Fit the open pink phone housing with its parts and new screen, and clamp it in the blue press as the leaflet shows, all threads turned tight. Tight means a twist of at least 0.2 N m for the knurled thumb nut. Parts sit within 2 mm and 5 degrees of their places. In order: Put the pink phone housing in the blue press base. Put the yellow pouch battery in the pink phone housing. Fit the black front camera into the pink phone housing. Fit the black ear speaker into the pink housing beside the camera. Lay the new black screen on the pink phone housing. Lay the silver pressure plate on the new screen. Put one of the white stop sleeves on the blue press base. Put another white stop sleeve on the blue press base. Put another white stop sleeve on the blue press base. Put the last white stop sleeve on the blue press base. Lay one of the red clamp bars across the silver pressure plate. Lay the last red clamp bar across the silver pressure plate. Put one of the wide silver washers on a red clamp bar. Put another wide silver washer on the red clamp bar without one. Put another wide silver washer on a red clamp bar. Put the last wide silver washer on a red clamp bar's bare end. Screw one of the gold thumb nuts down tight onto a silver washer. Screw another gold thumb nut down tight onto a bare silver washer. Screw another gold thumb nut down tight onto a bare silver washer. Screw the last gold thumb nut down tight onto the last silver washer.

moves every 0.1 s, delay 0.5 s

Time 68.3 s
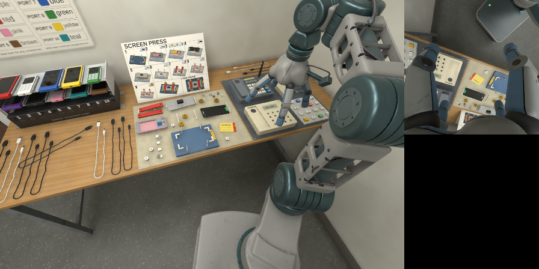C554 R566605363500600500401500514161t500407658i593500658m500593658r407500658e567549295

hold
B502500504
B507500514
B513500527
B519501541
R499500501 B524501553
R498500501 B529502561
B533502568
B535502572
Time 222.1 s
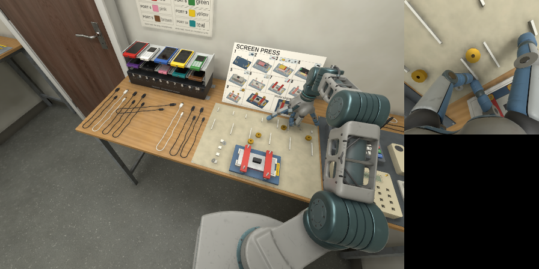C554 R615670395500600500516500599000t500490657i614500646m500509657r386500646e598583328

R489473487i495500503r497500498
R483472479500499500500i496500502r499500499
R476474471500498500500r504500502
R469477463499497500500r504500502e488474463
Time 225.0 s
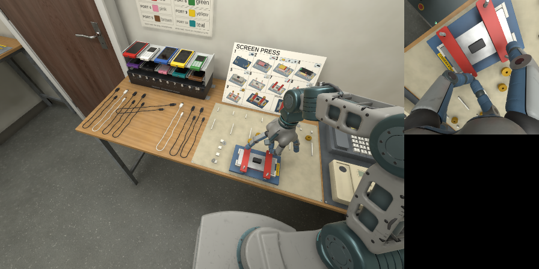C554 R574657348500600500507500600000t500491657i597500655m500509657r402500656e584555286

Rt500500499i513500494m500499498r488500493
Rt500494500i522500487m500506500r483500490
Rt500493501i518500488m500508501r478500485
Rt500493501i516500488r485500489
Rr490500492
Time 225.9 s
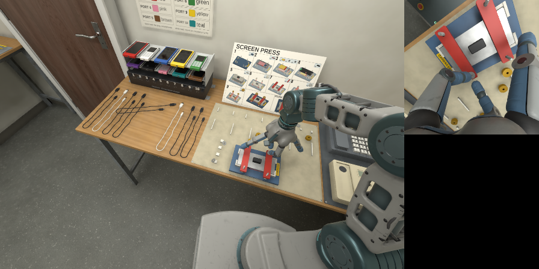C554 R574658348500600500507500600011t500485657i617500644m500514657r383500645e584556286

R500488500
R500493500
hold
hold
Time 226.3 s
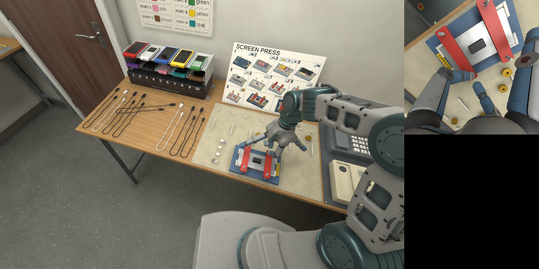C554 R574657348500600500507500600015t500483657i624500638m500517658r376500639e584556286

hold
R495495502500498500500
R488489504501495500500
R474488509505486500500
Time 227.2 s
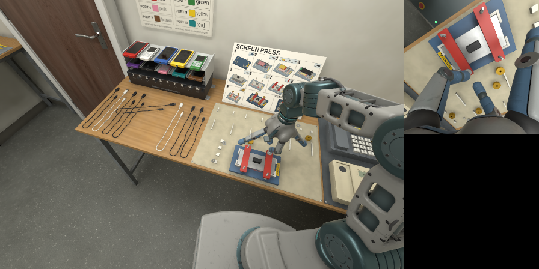C554 R571651349500600502501498600015t500483657i624500638m500517658r376500638e583554284

R452516518510468508500
R463519514507477507500
R477519509504487505500
R489517505
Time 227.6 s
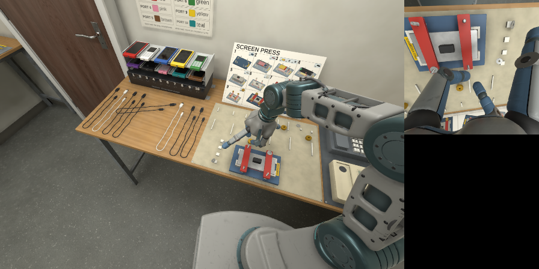C554 R550649357491598516455481587015t500483657i624500638m500517658r376500638e580554285

R497511502501499501500
hold
hold
hold
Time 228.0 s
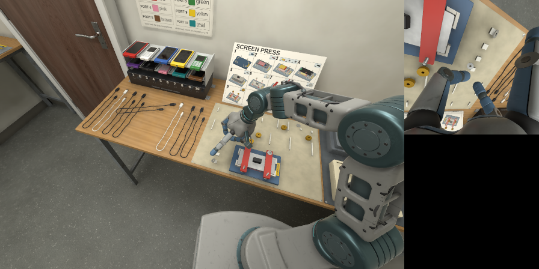C554 R531656364474594521427467560015t500483657i624500638m500517658r376500638e575558293

R500508501498500500500
R501516501496500500500
R501522502495499500500
R501522501
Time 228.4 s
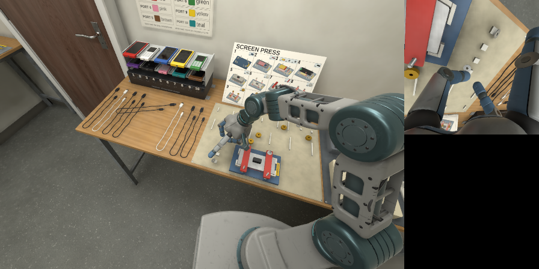C554 R529659365472594521426465557015t500483657i624500638m500517658r376500638e574559297

R500517500
R500510500
hold
hold
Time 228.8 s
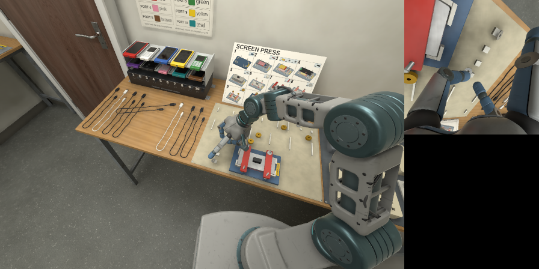C554 R529664365472594518426467559015t500483657i624500638m500517658r376500638e573561299

R500502500t500503501m500494500
hold
Rt500503501m500494500
Rt500504501m500494500
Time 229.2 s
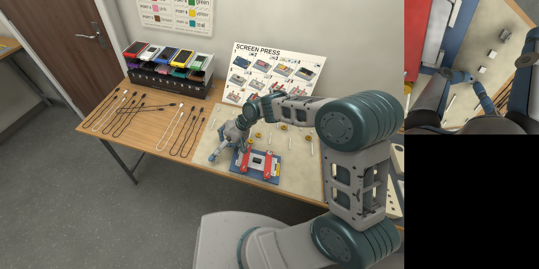C554 R529669365472595516425468559014t500484657i624500638m500517658r376500638e572564304

R499501500499500500500t500504500m500494499
R500502500t500501499m500496498
Rt500504497i498500502m500492495r502500502
Rt500505496i493500506m500490494r507500506
Rm500490494
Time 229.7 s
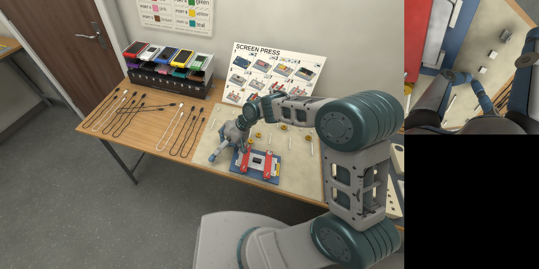C554 R529670365472595516426468559005t500488657i624500638m500512658r376500638e572564304

Ri493500506r507500506
Ri493500505r507500505
Ri493500505r507500505
Ri493500505r507500505
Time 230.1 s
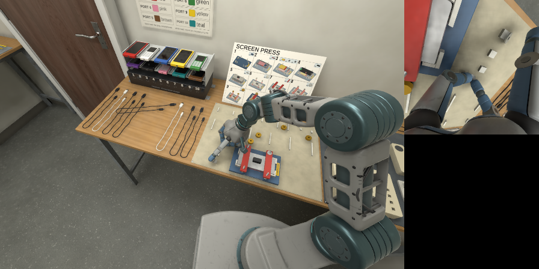C554 R529669365472595516426468559003t500489658i624500638m500511658r376500638e572564304

Ri493500505r507500505
R500498500i493500505r507500505
R500492499
R502483499i499500500r501500500
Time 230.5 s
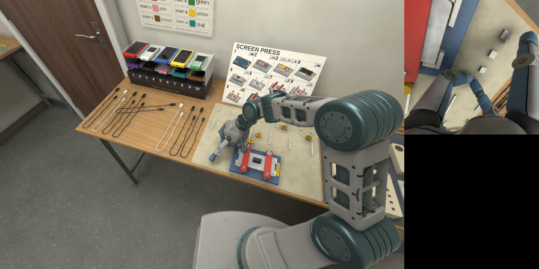C554 R529670365472595516426468559000t500490657i616500645m500508656r384500645e572564304

R504476498i503500498r497500498
R509471497499500497500
R515468494497500494500i498500501r502500501
R523469490495501491500i498500501r502500501
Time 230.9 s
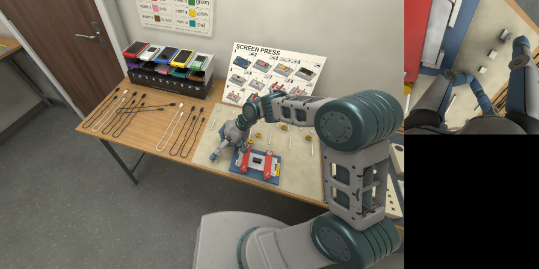C554 R529669365472595515426468559000t500490657i607500651m500508656r393500651e572564304

R530474487493501488500
R534484486491501486500i498500501r502500501
R534495486491500486500i497500501r503500502e500501496
R529505488493500489500
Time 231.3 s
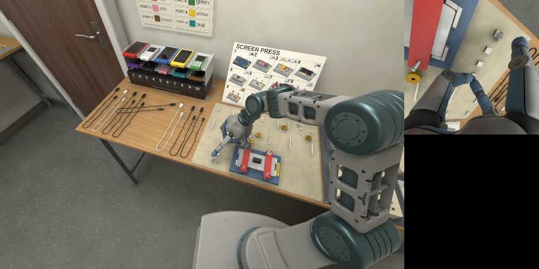C554 R531660364473595515425470559000t500490657i608500651m500508656r392500651e574560299

R520512491496500493500i497500502
R510512496498501496500i495500502r500500499
R504507499
R501501499500500499500i498500501r499500499
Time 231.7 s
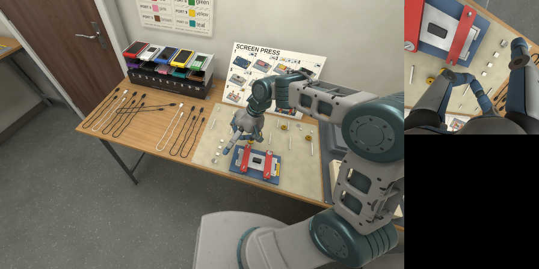C554 R543650359488599507422486562000t500490657i605500652m500508656r395500652e576556294

Ri498500501r504500502
Rr506500503
R500501500
R500503500
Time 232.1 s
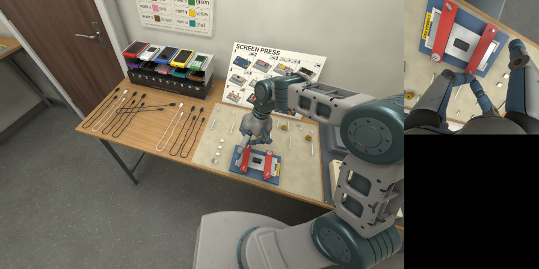C554 R552653355499600500422499562000t500490657i601500654m500508656r397500654e576557294

R500505500
R500506500
R500506500
R500505500
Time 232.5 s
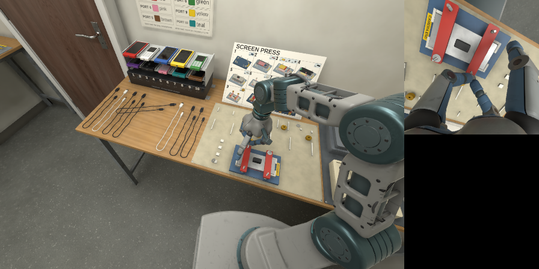C554 R553654355500600500422500562000t500490657i598500656m500508656r400500655e576557294

R500504500
R500504500
R500504500
hold
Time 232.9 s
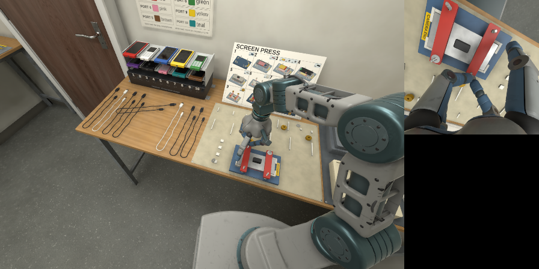C554 R552655355500600500422500562000t500490657i597500656m500508656r403500656e576557295

hold
hold
Rt500504498i503500499m500494497r498500499
Rt500500499i513500493m500500499r487500493
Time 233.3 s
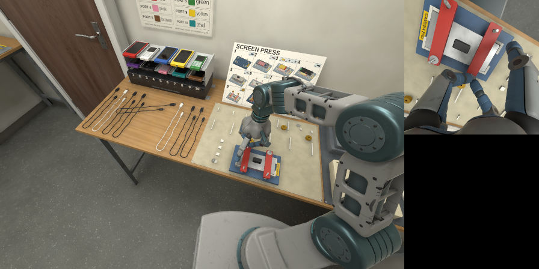C554 R552657355500600500422500562000t500490657i597500656m500508656r403500656e575558296

Rt500495501i515500491m500507501r481500489
Rt500494501i523500484m500509501r484500490
Rt500494501m500510502r486500490
Rm500505501r490500492
Rr492500493
Ri502500498
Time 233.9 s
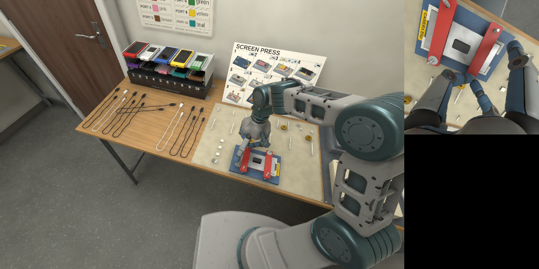C554 R552658355500600500422500562000t500490657i601500655m500508656r400500655e575558296

R500496500
R500489500
R500488500
R500493500
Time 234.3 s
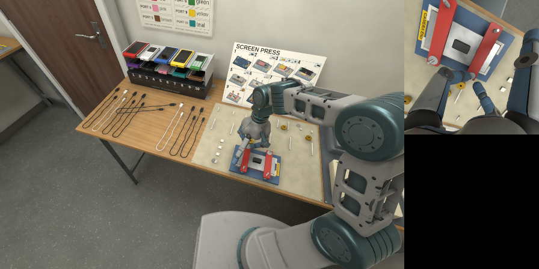C554 R552658355500600500422500562015t500483657i622500640m500517657r381500642e575558296

hold
hold
R495494499499499499500t500501500m500498500
R487489497498498497500m500499500
